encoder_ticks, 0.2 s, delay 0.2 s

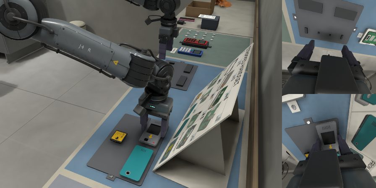R joints 5 13 -29 71 -34 -66 -28, 370 -149 26, 0 0 -100, 100 -2 0, 57. L joints -24 -1 6 106 -11 -82 5, 279 265 112, 0 0 -100, -2 -100 0, 94. Torso joints 731. Base. Camera 532 -689 540, -30 77 -56, 93 37 2
2110,2191,1716,2850,1658,1302,1726,57,1769,2038,2113,3259,1920,1115,2100,94,731,0,0,2048

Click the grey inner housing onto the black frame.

2080,2173,1734,2931,1626,1232,1757,48,1769,2038,2115,3259,1920,1115,2099,94,731,0,0,2048
